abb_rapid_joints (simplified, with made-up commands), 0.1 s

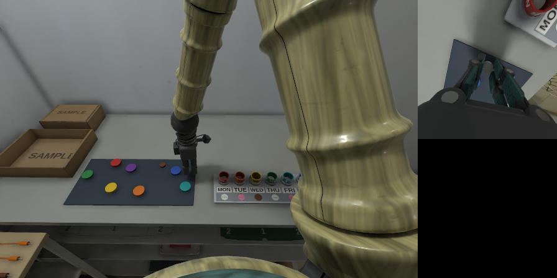R joints 144 0 8 126 -16 -19 129, 587 -163 58, 0 -1 -100, -95 30 0, 21. Torso joints 634. Base. Head -24 42. Camera 127 -34 639, 67 -31 -67, -41 -91 0
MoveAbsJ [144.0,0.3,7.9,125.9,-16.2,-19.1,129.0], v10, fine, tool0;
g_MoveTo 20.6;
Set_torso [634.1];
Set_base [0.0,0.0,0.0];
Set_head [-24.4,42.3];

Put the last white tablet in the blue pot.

MoveAbsJ [147.5,4.3,5.7,128.8,-20.2,-20.0,125.7], v300, fine, tool0;
g_MoveTo 16.9;
Set_base [0.1,0.0,0.0];
Set_head [-24.2,42.3];
